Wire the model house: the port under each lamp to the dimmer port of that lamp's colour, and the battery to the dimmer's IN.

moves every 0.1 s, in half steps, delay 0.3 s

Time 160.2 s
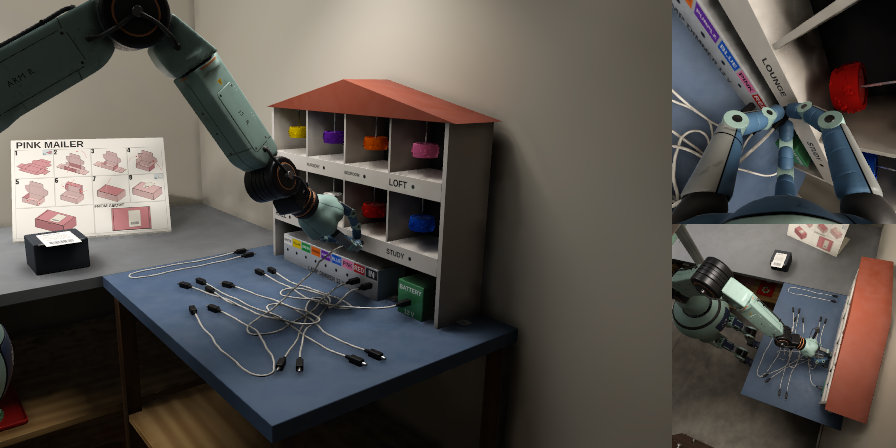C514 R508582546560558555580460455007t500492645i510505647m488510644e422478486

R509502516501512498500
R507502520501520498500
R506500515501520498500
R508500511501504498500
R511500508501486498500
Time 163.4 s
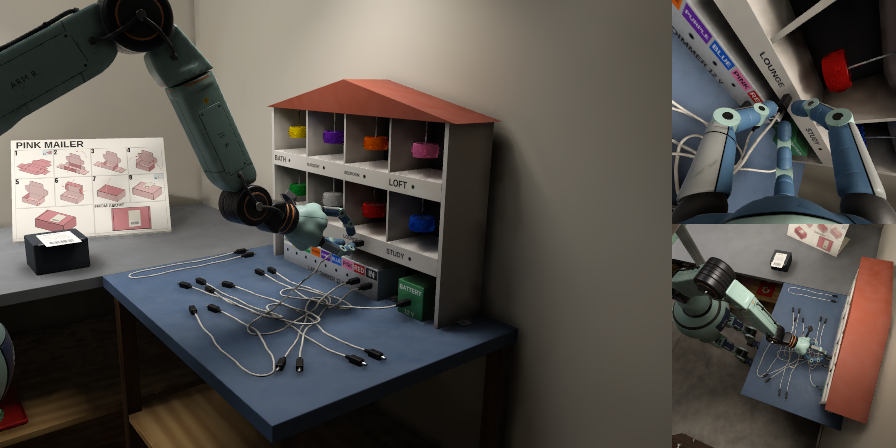C514 R503580541572541555569454444021t500482646i516509647m484509646e421477486

R497516430501544510500
R504526429501556512500
R507528433500564513500
R506528438500566513500
R507526440501566514500
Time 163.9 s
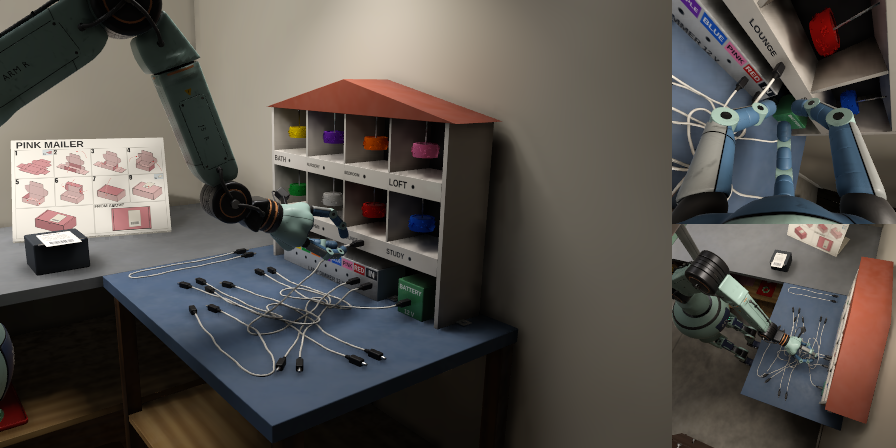C514 R501581525583545533552459426021t500481646i516509647m484509646e418473486

R508526443501566514500
R509526441501566514500
R510528439500564516500
R510530435501564514500
R510536431500560513500
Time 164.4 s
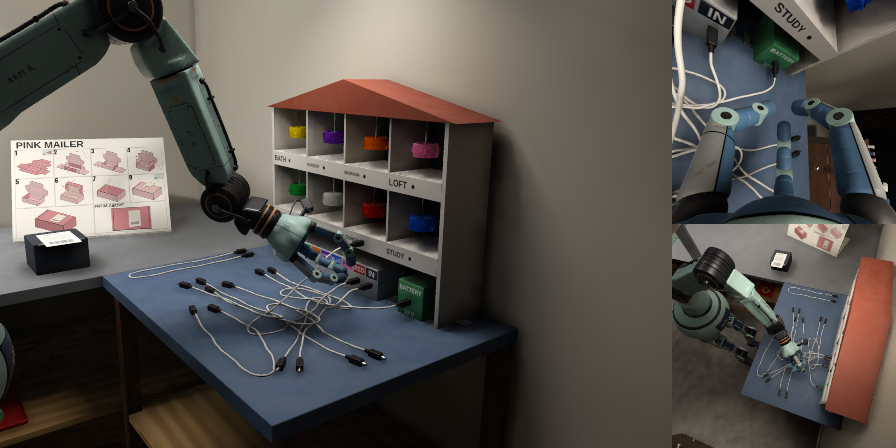C514 R503588508583555488511463408022t500481646i516509647m484509646e417477492

R511540429501552512500
R509540437501534507500
R505534453
R502518476
hold
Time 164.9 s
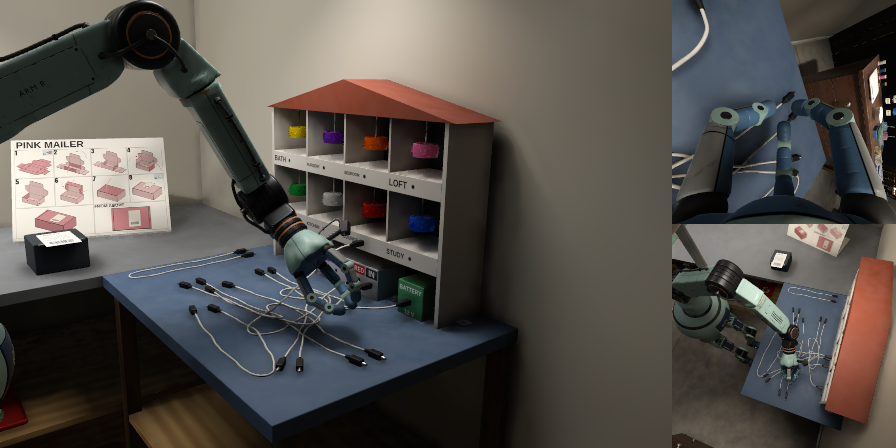C514 R505597489558564450467462413022t500481646i516509647m484509646e425488492

R500500500500500500500
hold
hold
hold
R516502491500502500500
R532504479
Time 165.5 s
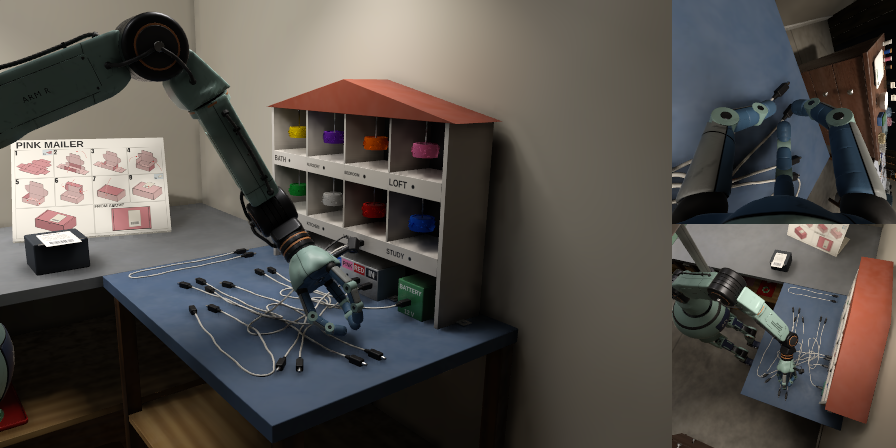C514 R505601484557564448465462414022t500481646i516509647m484509646e426489491

R540514472500502500500
R538522473500504500500
R525526484
R511526492
R504526497
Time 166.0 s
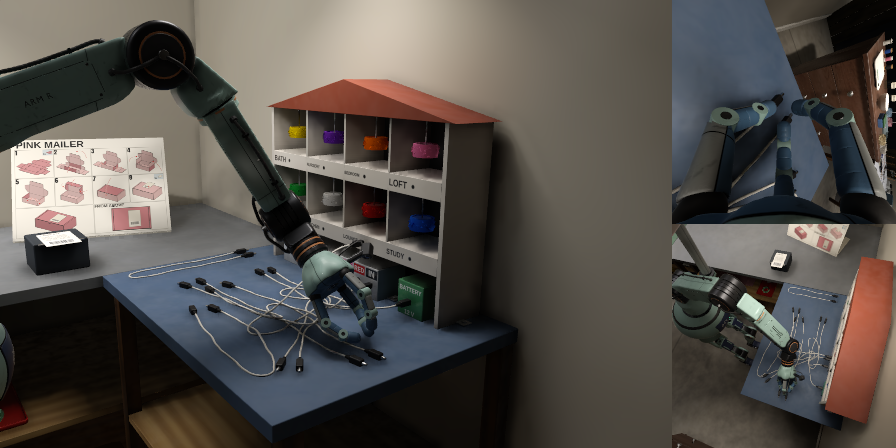C514 R514604478555564447463462416022t500481646i516509647m484509646e430495488

R501522498
R500514500
hold
Rt500498501m499500501
hold
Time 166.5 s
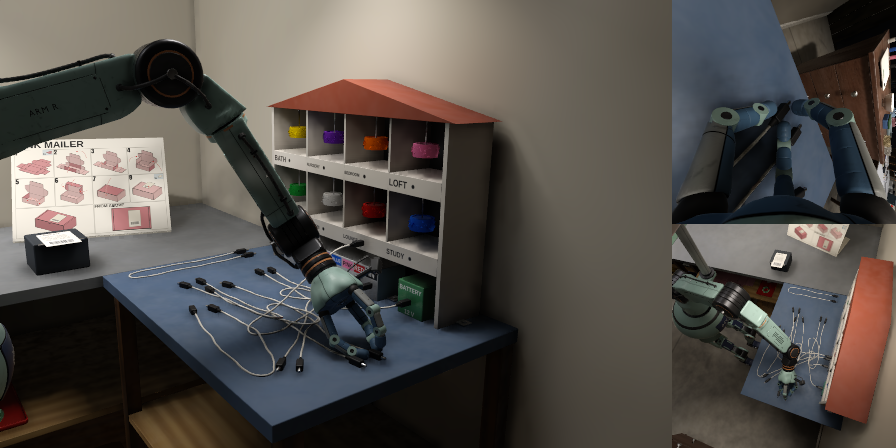C514 R515609478555564447463462415020t500483646i516509647m484510646e432499488

Rt500497502m498500501
hold
Rt500496502
Rm497500501
Rt500507501i491496500m508494500
Rt500521493i489494499m519488491
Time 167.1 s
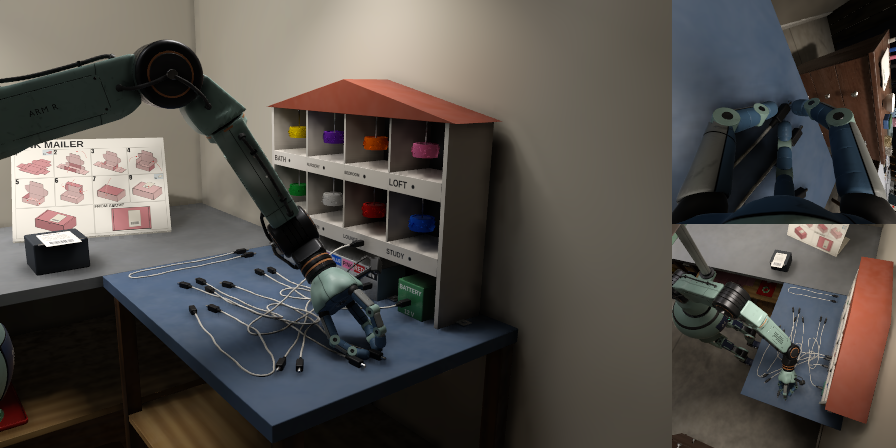C514 R515609478555564447463462415020t500483646i516509647m485510646e432499488

Rm518489490
Rt500513494m513488490
Rt500510496i496498498m511484490
Ri494496497
Ri492495495
hold
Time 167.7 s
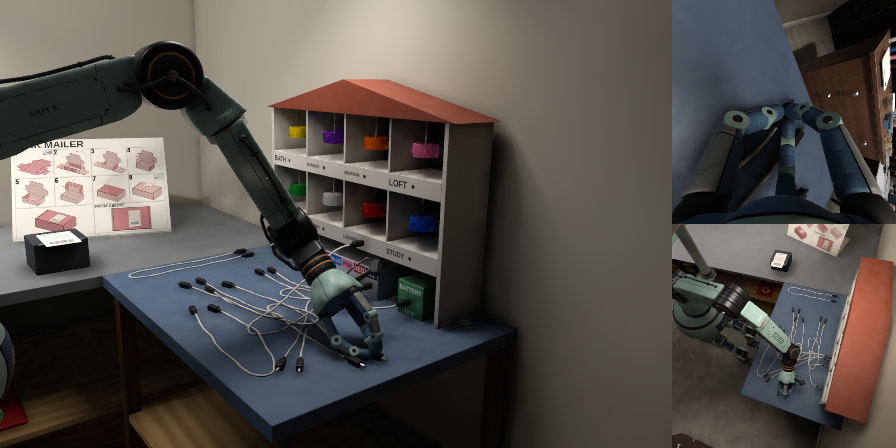C514 R515610478555564447463462415006t500491646i508505647m490511647e432500488

hold
Ri498498499
Ri498498499
Ri497498499
Ri496497499
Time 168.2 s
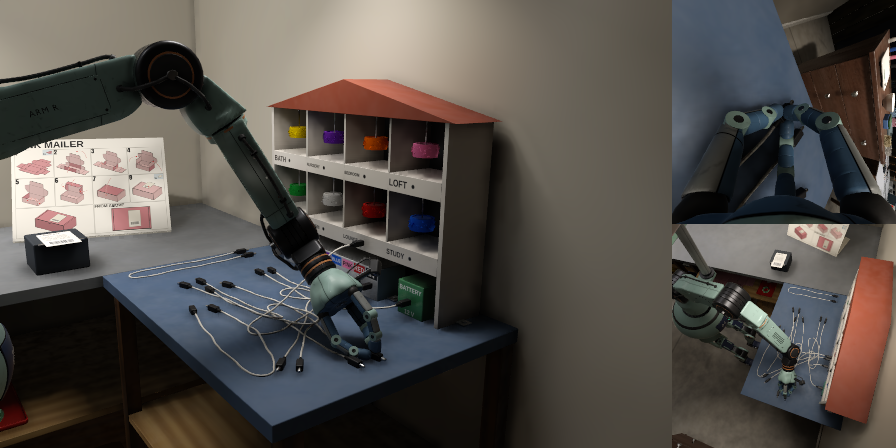C514 R514609478555564447463462415005t500491647i506504646m489510647e432500488

R501500498
R500488500i495496498
R500472500500496500500
R500458504500482500500i500500499
R500450509499468497500i500501498
R500452521499456497500i500501497
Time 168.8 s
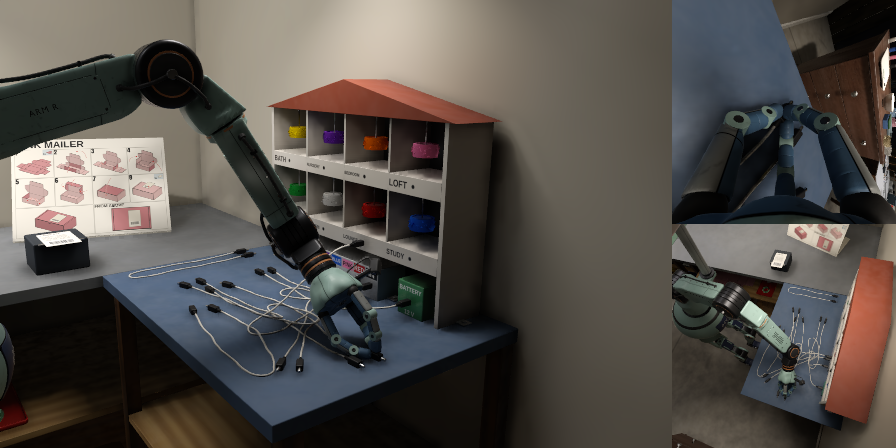C514 R515608478555564447463462415004t500490647i505503646m489510647e432497487

R504458530499448497500
R507466533499442497500i499499498
R508472536499442497500i498499500
R508474536499442497500
R507478533501444498500
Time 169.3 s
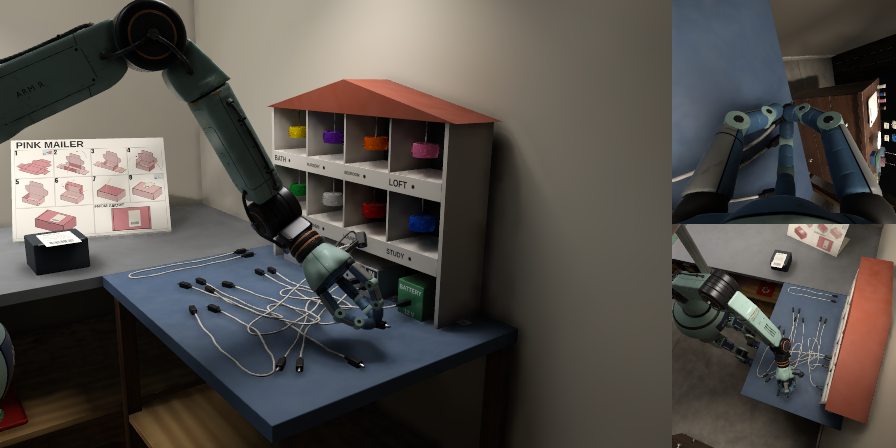C514 R516595484572562471496462408005t500490647i506504644m490510646e426482482

R509478534502444496500
R511478533500444496500i501499502
R511476533499446497500i501499503
R512474536501446498500i501499503
R514474542502448496500i500498502
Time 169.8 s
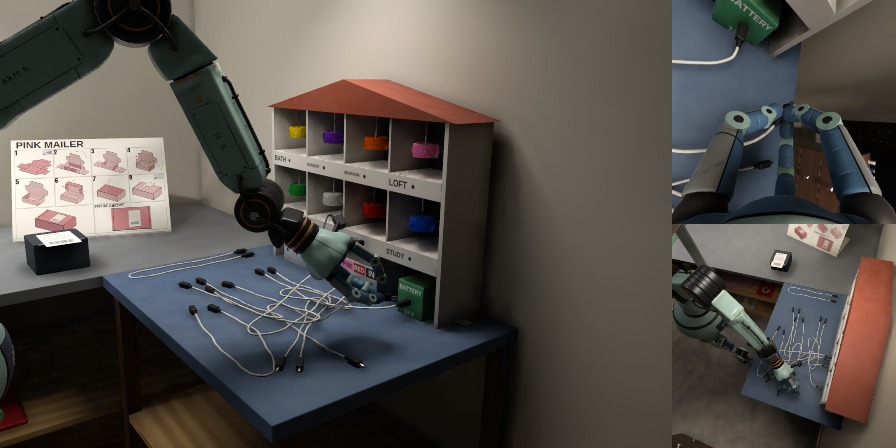C514 R518588496578560516546461420004t500490647i505503645m490510646e426476473

R516474545502452496500i498498500
R521474550501460498500i497498497
R524476552501470498500
R528488545501484498500
R526500532
